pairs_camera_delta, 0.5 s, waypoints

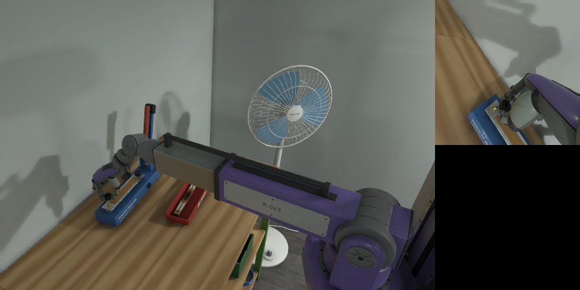R -368 170 1078, -4 83 56, -100 -4 -1, 17, tips 15 30 122, 24 62 123, 6 62 123, -8 29 65, -16 31 56. Base. Camera 860, 4 -83 -56

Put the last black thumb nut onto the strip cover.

position x=+0 y=+9 z=-3 rotation rx=+0.0 ry=+0.1 rz=+0.1 grip=-15 thumb thumb_x=+2 thumb_y=+17 thumb_z=-6 index index_x=-2 index_y=-9 index_z=-2 middle middle_x=+0 middle_y=-7 middle_z=-3 ring ring_x=+0 ring_y=+0 ring_z=-1 little little_x=+1 little_y=+0 little_z=+1 | base forward=+0 left=+0 turn_left=+0.0
